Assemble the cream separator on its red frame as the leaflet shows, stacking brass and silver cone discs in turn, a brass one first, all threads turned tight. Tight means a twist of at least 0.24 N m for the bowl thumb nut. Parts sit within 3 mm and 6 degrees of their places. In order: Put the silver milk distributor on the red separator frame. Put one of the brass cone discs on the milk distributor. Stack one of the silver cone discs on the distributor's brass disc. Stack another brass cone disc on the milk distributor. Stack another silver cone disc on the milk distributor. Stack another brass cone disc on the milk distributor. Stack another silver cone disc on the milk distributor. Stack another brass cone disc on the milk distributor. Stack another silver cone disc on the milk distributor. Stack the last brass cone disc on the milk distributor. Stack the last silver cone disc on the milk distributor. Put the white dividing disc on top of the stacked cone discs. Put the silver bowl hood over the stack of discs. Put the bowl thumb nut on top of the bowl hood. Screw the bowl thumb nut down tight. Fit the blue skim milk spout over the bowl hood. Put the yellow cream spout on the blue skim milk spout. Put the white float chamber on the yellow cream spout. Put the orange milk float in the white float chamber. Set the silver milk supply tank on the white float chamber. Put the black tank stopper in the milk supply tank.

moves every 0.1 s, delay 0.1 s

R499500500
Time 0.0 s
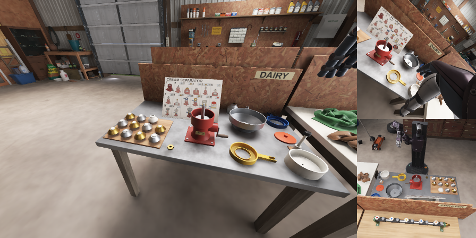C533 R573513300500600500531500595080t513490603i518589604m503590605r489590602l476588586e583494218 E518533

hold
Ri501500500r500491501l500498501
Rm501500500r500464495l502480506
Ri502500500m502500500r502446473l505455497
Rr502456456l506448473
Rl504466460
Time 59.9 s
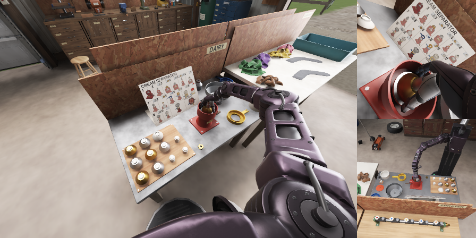C550 R548636384507600495426509567076t513495605i520584605m505584605r492533554l482533548e576564313 E482550

R499482499l500500501
R499476499
R500475498l501500501
R500475498m499499500
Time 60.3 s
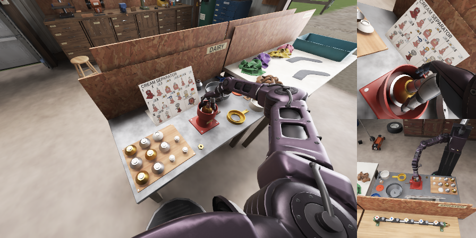C550 R548628384507600495426509567076t513495605i520584605m506584605r492533555l482533549e578560312 E482550

R499476499
R499476499
R498477498e504486499
R491483493500498500500
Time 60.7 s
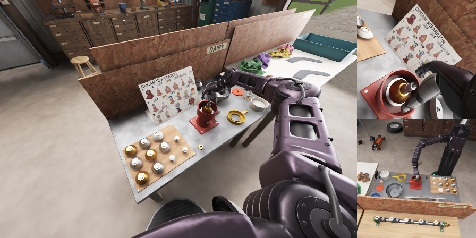C550 R548618384507600495426509566076t513495605i520584605m505583605r492533555l482533550e581555311 E482550

R482490486500496500500t500497499i500503500m500503500
R471498477500495500500
R463503471500493500500
R459507468499492500500
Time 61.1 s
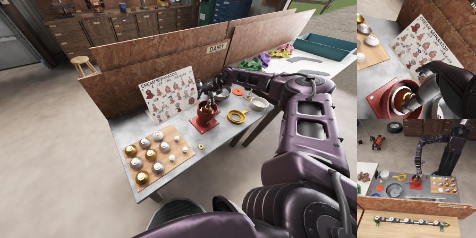C550 R539615377507600495422509562080t512493604i520587605m505586605r492533555l482533550e583550309 E482550

R459509468499492500500e496494502
R459512468500492500500
R458514468500492501500
R459515468499492501500
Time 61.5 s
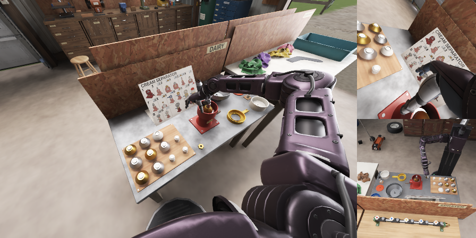C550 R519620362508600496414509551080t512492604i520587605m505586605r492533555l482533550e580548311 E482550

R460516469499492500500
R460518468500492500500
R460520469500492500500
R461522470500492501500
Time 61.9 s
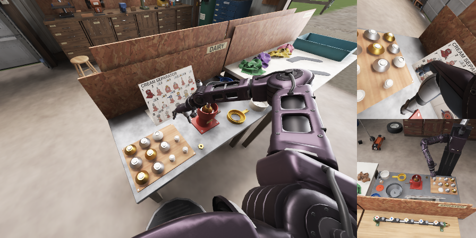C550 R502628349509600496409509540080t512492604i520587605m505586605r492533555l482533550e572550316 E482550

R462524470500492501500
R464527471500492500500
R466531473500492500500
R471535478500492500500
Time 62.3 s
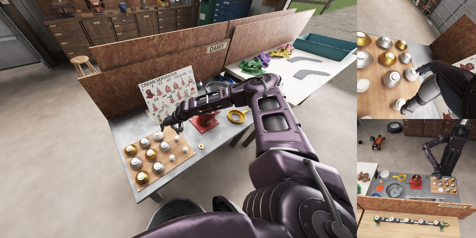C550 R489638338509600497405509531080t512492604i520587605m505586605r492533555l482533550e563555319 E482550

R477536482500493500500
R486530489500495501500
R493522494500496501500
R498512497
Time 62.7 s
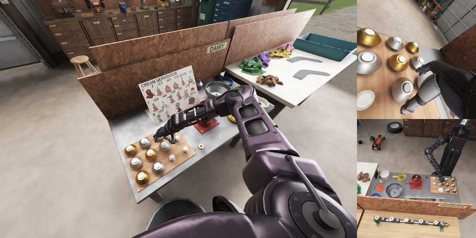C550 R481652332509600497403509522080t512492604i520587605m505586605r492533555l482533550e553566321 E482550

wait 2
R500499500
hold
R500501500
R500508500501500500500
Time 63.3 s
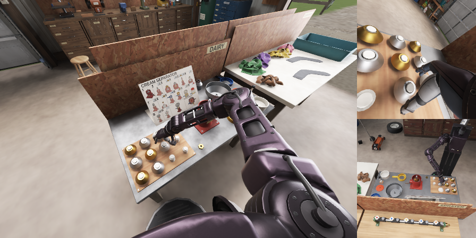C550 R480654332508600498402509520080t512492604i520587605m505586605r492533555l482533550e552568321 E482550

R500517500
R500521500
R500521500
R500518499
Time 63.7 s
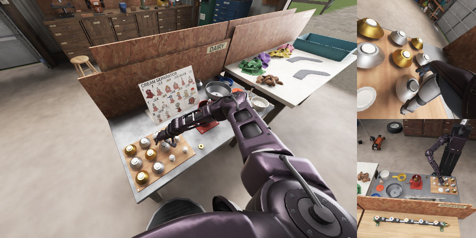C550 R481660333508600498403509521080t512492604i520587605m505586605r492533555l482533550e550572320 E482550

R500513499
hold
hold
hold
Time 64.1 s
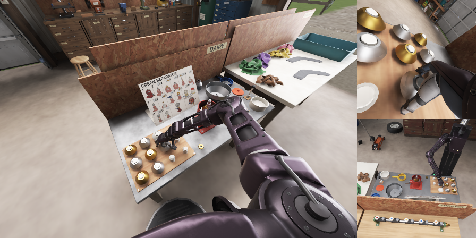C550 R481666333508600498402508520080t512492604i520587605m505586605r492533555l482533550e549576319 E482550

Rt500507501i500495500m500494500
Rt500514500i500489500m500488500
Rt500513500i500489500m500488500
Rt500510500i500489500m500488500
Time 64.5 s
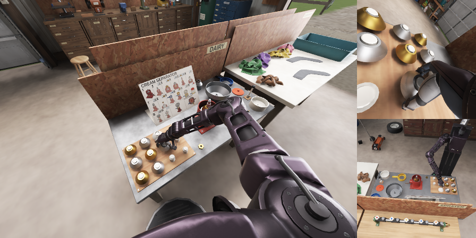C550 R481666333508600498402508521065t513501605i520579605m505578605r492533555l482533550e549576319 E482550

R499500499t500501500i499500500m500501500
Rt501505501i499498501m500501500r500501499l500500499
Rt501511501i499497501m501500500r500500497l500500498
Rt501512501i500495501m500497500
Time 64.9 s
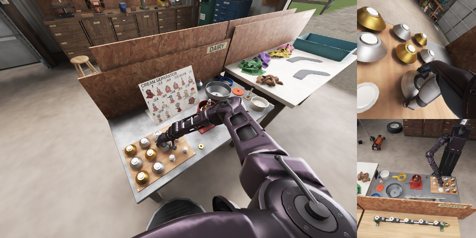C550 R481666333508600498402508521060t513503605i520578606m505574605r492534554l482533549e548576319 E482550

Rt501513500i500492500m500496500l501500498
Rt501512500r500500498l501500498
Rr500500498
Rr500500498l500500498
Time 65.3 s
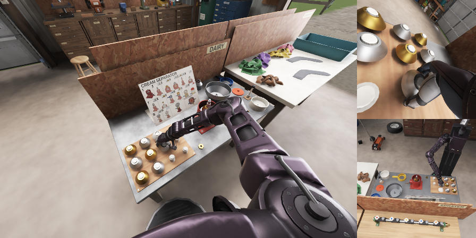C550 R481666333508600498402508521057t512504605i520577605m505571605r492533551l483533546e548576319 E482550

Rr500500498l500500498
R499498499
R499492499r500501498l500501498
R499484499
R500480499
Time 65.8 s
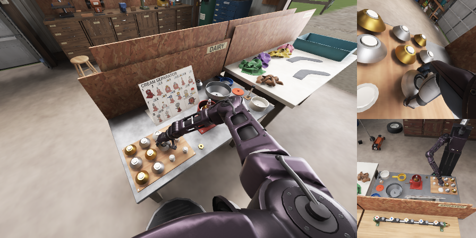C550 R481664332508600498402508520057t512504605i520577605m505571605r492534549l482534544e549575319 E482550

R501478500500501499500
R504470502500503499500i499493501r500501499l500501499
R509462506500505500500
R517459512500506500500e521470500
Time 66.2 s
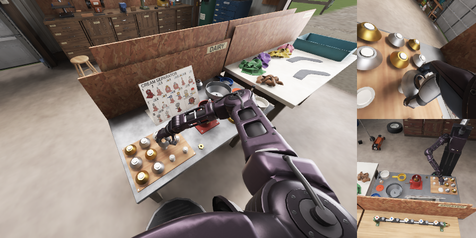C550 R483650334509600498403509525057t512504605i520578605m505571605r492535548l482535543e556567320 E482550

R524459517500507500500e526467497
R528462521500508500500r499501499e528471494
R532466523500508499500e528474492
R534469524500507499500
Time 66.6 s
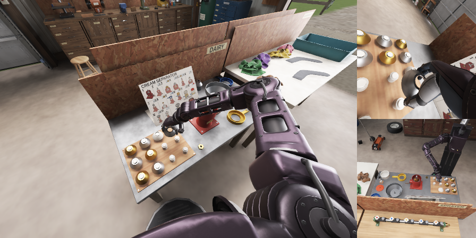C550 R493636342508600498406508534057t512504605i520578605m505571605r492535547l482535543e564558319 E482550

R535471526500507500500
R536473527500508500500
R538476528500508499500
R538478528500507499500
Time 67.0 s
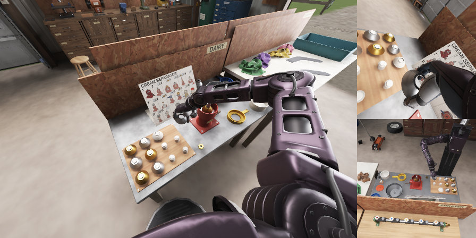C550 R508624353508600497411508544057t512504605i520578605m505571605r491536547l482535542e576550314 E482550

R538480528500507500500e516496490
R539481529500508500500e512496492
R540483529500508499500e509499494
R541486530500508499500e505502497
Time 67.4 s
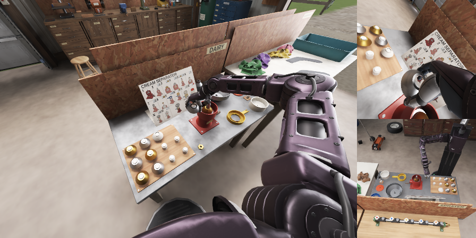C550 R525616366508600495416509554057t512505605i520578605m505571605r491536547l482535542e583549310 E482550

R541488530500508500500e502502499
R539493529500507500500e499505500
R535498526501506499500e495506504
R525505519501505499500
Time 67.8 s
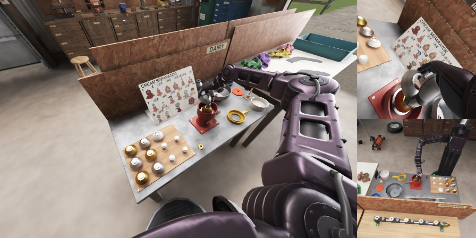C550 R543612379507600494423509563057t512505605i520578605m505571605r491536547l482535542e584550309 E482550

R515509511500504499500
R506507504
hold
hold
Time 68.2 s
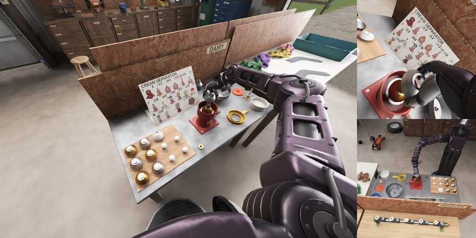C550 R549615383507600494425510566057t512505605i520578605m505571605r491536547l482535542e581553311 E482550

hold
hold
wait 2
R500508500
R501517502
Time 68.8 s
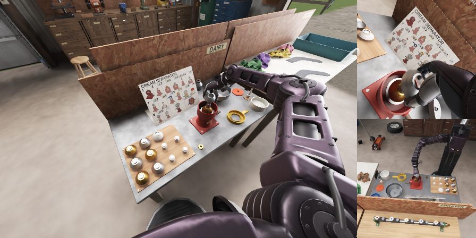C550 R549617384507600494426510566057t512505605i520578605m505571605r491536547l482535542e581554311 E482550

R500522502
R499523500501500500500
R499524498
R500523498
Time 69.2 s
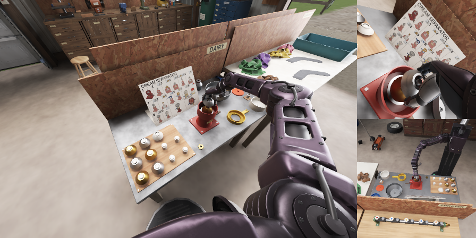C550 R549627384507600494426509566057t512505605i520578605m505571605r491536547l482535542e578560312 E482550

R499519499
R499515499t501508500i499494501
R499508499t500503500i500498500
R499503499t500499500i500501500m500501500
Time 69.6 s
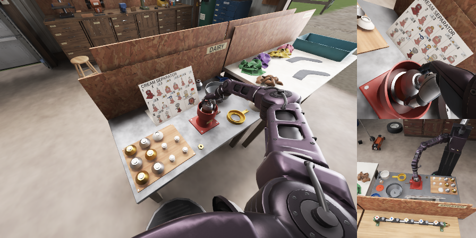C550 R549633384507600494426509566057t512505605i520578605m505571605r491536547l482535542e577563312 E482550

R498502499t500497500i500503500m500504500
R498503499t500495500i500505500m500506500
R499503499t500491500i500507500m500514500r500500503l500499503
R499502499i500503500m500511500r500499503
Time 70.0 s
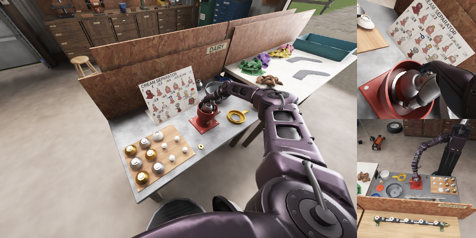C550 R549635385507600494425509566066t512500605i520582605m505575605r491536547l482535543e576565313 E482550

Rt501497500m500506500r500498506l501498505
R499500499r500500504l500499502
Ri500499500r500500503
Rr500500502l500500501
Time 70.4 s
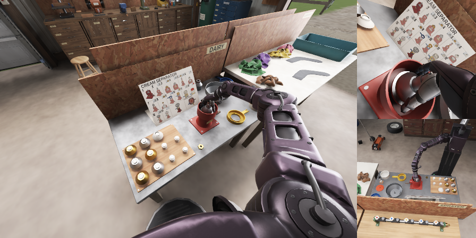C550 R548635385507600494426509566076t513495605i520584605m505583605r491534553l482533547e575565313 E482550

Rr500500502
Rm500502500
R499498499r500500501l501500501
R499490499l501500501
R499481499m501502499l500500501
R499475499l500500501e506484499
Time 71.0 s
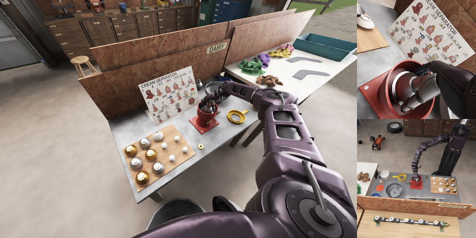C550 R548633385507600495426509566076t513495605i520583605m505584606r491534555l482533549e577563312 E482550

R499474498m500500499l500500501e506484499
R500474499m500499500e506485497
R500474499e505486498
R498475498
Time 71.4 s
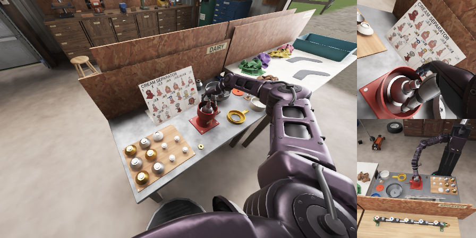C550 R548624385507600495426509566076t513495605i520583605m506584605r491534555l482533549e579557312 E482550

R495478496t500497499i500503499m500503500
R486485488500498500500i500503500
R474493480500496500500
R464500473500494500500
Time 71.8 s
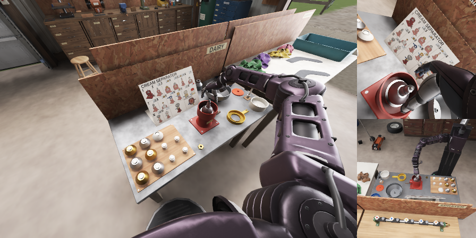C550 R546615383507600495425509565080t513493604i520586605m506586605r491534555l482533550e581553310 E482550

R457504468500493500500e502493498
R455507466499493500500e498493501
R455508466499493501500e494495504
R454509466500493501500e491497506
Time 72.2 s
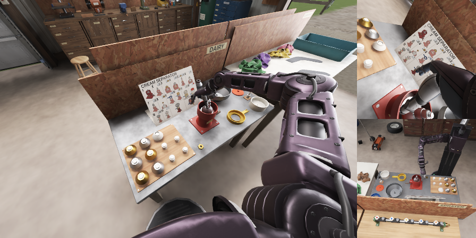C550 R529616370508600495419510558080t513492604i520586605m506587605r491534555l482533550e582549310 E482550

R456510467500493500500e487497508
R455512466499493500500e483497510
R456513466499493501500e480498511
R456514466500493501500e477502512
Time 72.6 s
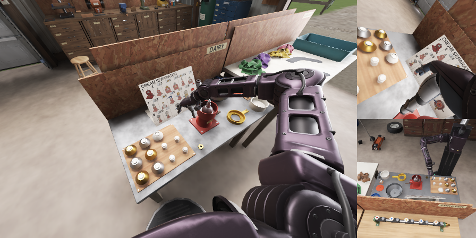C550 R508622354508600496413509548080t513492604i520586605m506587605r491534555l482533550e574547315 E482550

R457515467500494500500
R457516467500493500500
R457518467500493500500
R457520468500493501500
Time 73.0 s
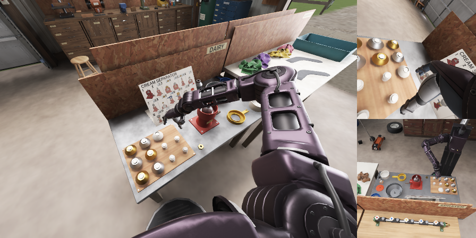C550 R490629341509600497408509539080t513492604i520586605m506587605r491534555l482533550e562552320 E482550

R458521469500493501500
R460524470500493500500e465523506
R461528470500493500500e464526503
R466533474500494501500e466528500
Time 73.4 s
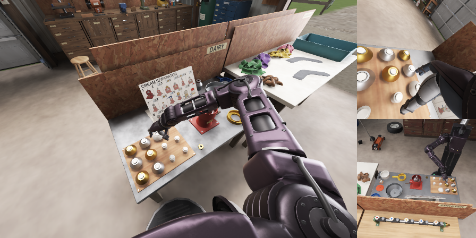C550 R474637329509600497405509530080t513492604i520586605m506587605r491534555l482533550e551559322 E482550

R472535478500494501500e470529497
R482531486500495500500
R491523493501497500500
R497513497
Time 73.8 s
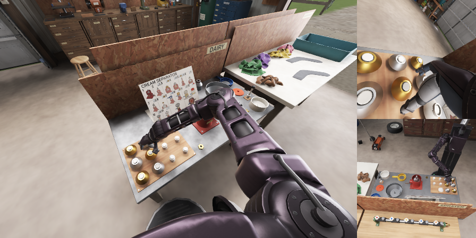C550 R463651320509600497403509522080t513492604i520586605m506587605r491534555l482533550e538570321 E482550

hold
R500500499
hold
R500501499
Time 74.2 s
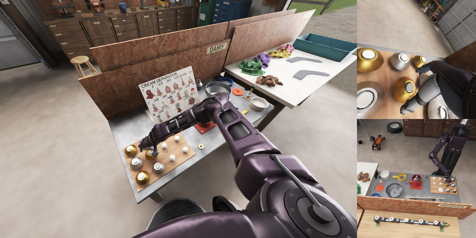C550 R462655320509600498403509521080t513492604i520586605m506587605r491534555l482533550e537573321 E482550

R500508500
R500517500500500501500
R500522499
R500522499
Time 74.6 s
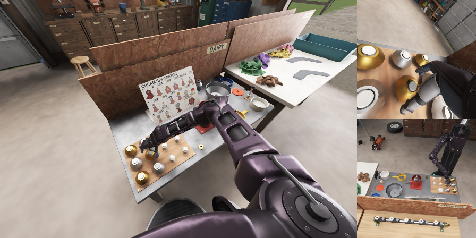C550 R462660320508600498403508521080t513492604i520586605m506587605r491534555l482533550e537576320 E482550

R500518499
R499512499
R499506499
hold
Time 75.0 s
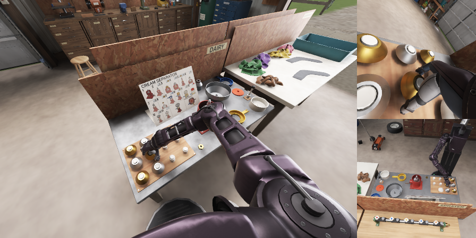C550 R462666320508600498403508521080t513492604i520586605m506587605r491534555l482533550e535581318 E482550

Rm500500501
Rt500507501i500496500m500493501
Rt500514501i500489500m500487501
Rt500513500i500490500
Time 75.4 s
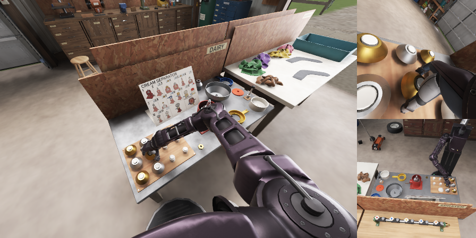C550 R462666320507600498403508521076t513496605i520583606m505585605r491534555l482533550e535582318 E482550

Rt500510500i500490500m500488500
Rt500499500i500501500m500501500
Rt500504501i499499500m500502500
Rt501510501i499496501m500502500r500500498l501500498
